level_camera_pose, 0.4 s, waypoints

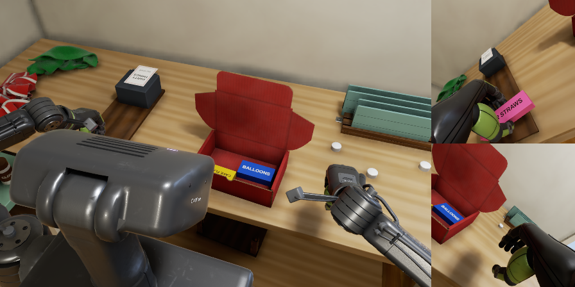R 248 673 500, 7 96 25, 23 -26 94, 35, tips 15 22 124, 21 71 125, 4 72 125, -12 72 121, -28 74 109. L -357 717 739, 2 100 7, -27 7 -96, 30, tips 16 -22 124, 21 -68 126, 4 -67 126, -12 -66 122, -28 -64 110. Base. Camera 1618, -1 71 71, 100 2 0
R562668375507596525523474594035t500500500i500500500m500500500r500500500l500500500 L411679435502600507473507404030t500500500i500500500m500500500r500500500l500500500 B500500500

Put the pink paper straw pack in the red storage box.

R562668375506596525523474594034t500500501m499500500r500499500l500501500 L450674429502600506471507404016t499488498i500506499m500503499r500502500
